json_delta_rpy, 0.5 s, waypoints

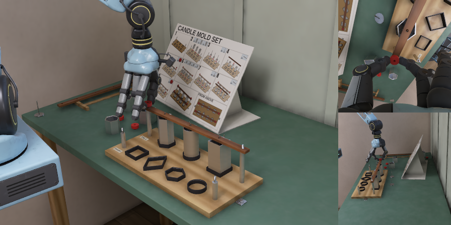R 566 148 142, 1 0 -100, -90 -44 -1, 19, tips 0 -22 176, 30 114 166, 0 20 177, -30 108 170. Base. Camera -112 -983 719, 50 75 -43, 82 -57 -5

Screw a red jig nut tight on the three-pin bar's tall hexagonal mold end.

{"arm": {"position": {"x": -1.0, "y": -0.3, "z": 0.8}, "rotation": {"roll": 0.3, "pitch": 0.3, "yaw": -40.9}, "grip": 0.02, "thumb": {"thumb_x": 0.0, "thumb_y": 20.9, "thumb_z": -8.6}, "index": {"index_x": 0.0, "index_y": -14.4, "index_z": 8.9}, "middle": {"middle_x": 0.0, "middle_y": -29.3, "middle_z": -13.5}, "ring": {"ring_x": 0.0, "ring_y": 1.3, "ring_z": -0.7}}, "base": {"forward": 0.2, "left": 0.0, "turn_left": 0.0}}
